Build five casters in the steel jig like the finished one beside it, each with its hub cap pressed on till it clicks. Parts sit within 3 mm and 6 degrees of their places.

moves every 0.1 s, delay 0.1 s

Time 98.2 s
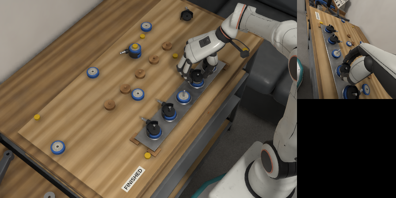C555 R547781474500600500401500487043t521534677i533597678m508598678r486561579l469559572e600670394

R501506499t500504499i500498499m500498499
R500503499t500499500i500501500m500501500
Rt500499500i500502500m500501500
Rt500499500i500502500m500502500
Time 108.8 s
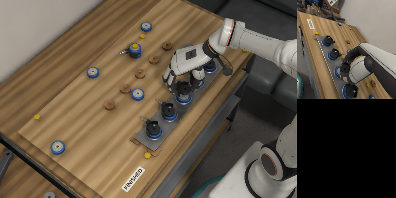C555 R533776456500600500400500501042t522534677i534597678m509598678r486560579l469559572e604668375

hold
hold
R501502500
R501505500
R500509500
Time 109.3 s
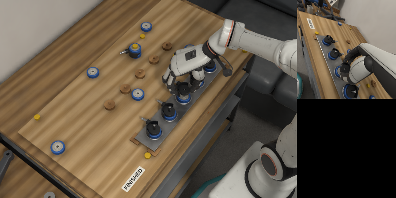C555 R533777456500600500400500501042t522534677i534597678m509598678r486560579l469559572e604668376

R500511500
R500511500
R501509499t501511498i499495499m499494498
R501506499t500504500i500498500m500498500
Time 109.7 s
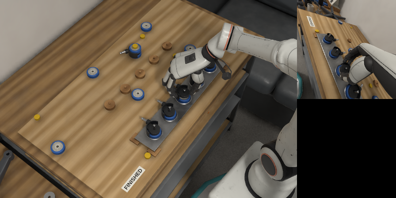C555 R533783456500600500400500501042t522534677i534597678m509598678r486560579l469559572e603668378

R500503500t500499500i500501500m500501500
Rt500499500i500501500
Rt500499500i500502500m500502500
Rt500498500i500503500m500503500
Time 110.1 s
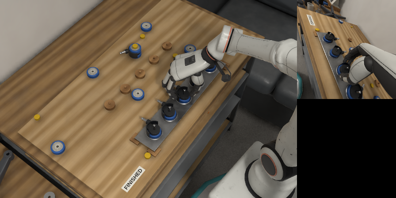C555 R533783456500600500400500501045t522531677i534598678m509599678r486560579l469559572e602668379

Rt500495500i500506500m500507500r500499502l500499502
Rt500493500i500508500m500508500r500496504
Rt500495500i500507500r500498508l501497507
Rr500499506l501498505
